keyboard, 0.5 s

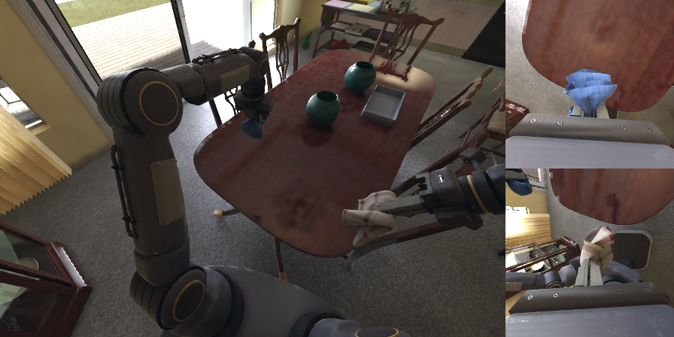R 282 386 201, -58 79 20, 75 61 -25, 3. L 8 458 566, 6 98 16, 95 0 -33, 13. Base. Camera 1577, 0 78 63, 100 0 0

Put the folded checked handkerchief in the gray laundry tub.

R> z2 L> x5 B -5 -15 1.1
